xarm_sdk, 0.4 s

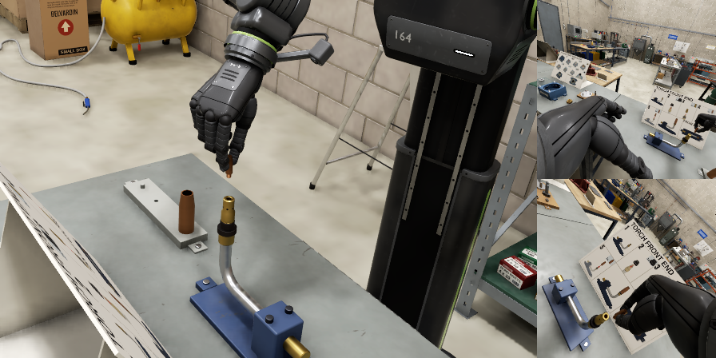R 642 -29 226, -1 0 -100, 99 11 -1, 0, tips 13 31 104, 13 48 105, 6 37 54, -8 33 50, -17 33 45. L 400 314 401, 32 -71 -63, -89 -45 6, 81, tips 13 10 103, 18 -89 104, 3 -89 105, -11 -90 102, -24 -88 86. Base. Camera 1141 381 570, -71 -50 -49, -61 79 9
right.set_servo_cartesian([641.8, -28.8, 225.9, -179.6, 0.2, 96.3])
right.set_gripper_position(0)
right.move_thumb(12.8, 30.7, 104.2)
right.move_index(13.4, 47.8, 105.5)
right.move_middle(5.7, 37.2, 54.5)
right.move_ring(-8.0, 33.3, 49.5)
right.move_little(-17.5, 32.6, 44.8)
left.set_servo_cartesian([399.5, 314.1, 400.7, 174.8, -50.6, -59.1])
left.set_gripper_position(850)
left.move_thumb(12.6, 10.3, 103.3)
left.move_index(17.8, -89.0, 104.3)
left.move_middle(3.3, -89.5, 105.3)
left.move_ring(-10.6, -90.1, 102.1)
left.move_little(-23.7, -87.9, 85.8)
base.move(0.0, 0.0, 0.0)

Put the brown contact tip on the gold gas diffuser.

right.set_servo_cartesian([646.1, -20.4, 210.9, -180.0, -0.1, 96.3])
right.set_gripper_position(2)
right.move_thumb(13.6, 37.8, 102.0)
right.move_index(14.4, 41.5, 102.9)
right.move_middle(5.6, 37.1, 54.3)
right.move_ring(-8.1, 33.5, 49.4)
right.move_little(-17.2, 32.6, 44.6)
left.set_servo_cartesian([399.3, 313.1, 401.1, 174.8, -50.6, -59.1])
base.move(-0.1, -0.1, 0.0)
